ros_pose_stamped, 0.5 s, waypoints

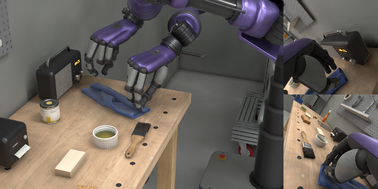R 525 544 52, 18 33 -93, 47 80 37, 0, tips 30 76 214, 42 99 219, 9 92 216, -18 75 98, -39 74 89. L 764 408 94, 15 22 -96, -50 -82 -27, 30, tips 26 -54 218, 41 -110 219, 11 -110 219, -17 -70 116, -37 -69 104. Camera -31 2022 940, 31 -82 -48, -94 -35 0
right_pose: {position: {x: 0.5248, y: 0.5439, z: 0.0516}, orientation: {x: 0.256, y: 0.948, z: 0.185, w: 0.046}}
right_gripper: {position: 0.0000}
right_thumb: {thumb_x: 0.0296, thumb_y: 0.0760, thumb_z: 0.2142}
right_index: {index_x: 0.0420, index_y: 0.0989, index_z: 0.2194}
right_middle: {middle_x: 0.0095, middle_y: 0.0917, middle_z: 0.2162}
right_ring: {ring_x: -0.0178, ring_y: 0.0753, ring_z: 0.0979}
right_little: {little_x: -0.0389, little_y: 0.0736, little_z: 0.0887}
left_pose: {position: {x: 0.7636, y: 0.4078, z: 0.0938}, orientation: {x: -0.953, y: 0.269, z: -0.045, w: 0.129}}
left_gripper: {position: 0.0298}
left_thumb: {thumb_x: 0.0262, thumb_y: -0.0540, thumb_z: 0.2176}
left_index: {index_x: 0.0413, index_y: -0.1099, index_z: 0.2194}
left_middle: {middle_x: 0.0113, middle_y: -0.1099, middle_z: 0.2192}
left_ring: {ring_x: -0.0170, ring_y: -0.0702, ring_z: 0.1156}
left_little: {little_x: -0.0373, little_y: -0.0687, little_z: 0.1042}

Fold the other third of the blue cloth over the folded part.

right_pose: {position: {x: 0.5249, y: 0.5441, z: 0.0516}, orientation: {x: 0.256, y: 0.948, z: 0.185, w: 0.045}}
right_thumb: {thumb_x: 0.0313, thumb_y: 0.1104, thumb_z: 0.1982}
right_index: {index_x: 0.0371, index_y: 0.0765, index_z: 0.2102}
right_middle: {middle_x: 0.0098, middle_y: 0.0785, middle_z: 0.2093}
right_ring: {ring_x: -0.0174, ring_y: 0.0754, ring_z: 0.0974}
right_little: {little_x: -0.0377, little_y: 0.0728, little_z: 0.0889}
left_pose: {position: {x: 0.7590, y: 0.4053, z: 0.0582}, orientation: {x: -0.927, y: 0.319, z: -0.064, w: 0.188}}
left_gripper: {position: 0.0293}
left_index: {index_x: 0.0412, index_y: -0.1103, index_z: 0.2190}
left_little: {little_x: -0.0366, little_y: -0.0687, little_z: 0.1035}
